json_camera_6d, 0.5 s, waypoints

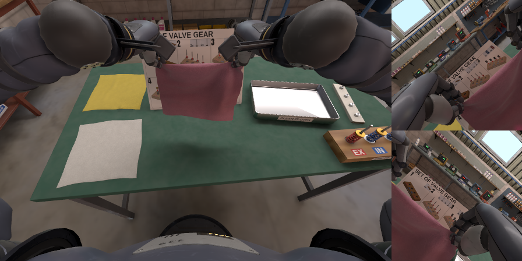R 100 -175 406, -8 20 98, -18 -97 18, 0, tips 17 43 122, 22 57 126, 4 52 124, -12 50 122, -28 52 109. L -95 -176 407, 9 20 98, -19 96 -18, 0, tips 16 -42 123, 22 -56 126, 4 -53 124, -12 -49 122, -27 -51 110. Base. Head 0 55. Camera 540, 0 -57 -82
{"right": {"position": [0.100, -0.175, 0.406], "rotation": [-0.980, 0.165, -0.115, -0.184, -0.966, 0.182], "gripper": 0.000, "thumb": [0.017, 0.043, 0.122], "index": [0.022, 0.057, 0.126], "middle": [0.004, 0.052, 0.124], "ring": [-0.012, 0.050, 0.122], "little": [-0.028, 0.052, 0.109]}, "left": {"position": [-0.095, -0.176, 0.407], "rotation": [0.977, 0.173, -0.124, -0.193, 0.964, -0.184], "gripper": 0.000, "thumb": [0.016, -0.042, 0.123], "index": [0.022, -0.056, 0.126], "middle": [0.004, -0.053, 0.124], "ring": [-0.012, -0.049, 0.122], "little": [-0.027, -0.051, 0.110]}, "base": [0.000, 0.000, 0.000], "head": [0.002, 0.960]}

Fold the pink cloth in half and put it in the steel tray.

{"right": {"position": [0.100, -0.175, 0.406], "rotation": [-0.979, 0.168, -0.116, -0.187, -0.965, 0.183], "gripper": 0.000, "thumb": [0.017, 0.053, 0.118], "index": [0.021, 0.046, 0.122], "middle": [0.004, 0.051, 0.123], "ring": [-0.012, 0.051, 0.122], "little": [-0.027, 0.053, 0.109]}, "left": {"position": [-0.095, -0.176, 0.407], "rotation": [0.977, 0.173, -0.124, -0.193, 0.964, -0.184], "gripper": 0.000, "thumb": [0.017, -0.055, 0.118], "index": [0.020, -0.045, 0.122], "middle": [0.004, -0.051, 0.123], "ring": [-0.012, -0.049, 0.122], "little": [-0.027, -0.051, 0.110]}, "base": [0.000, 0.000, 0.000], "head": [0.004, 0.959]}
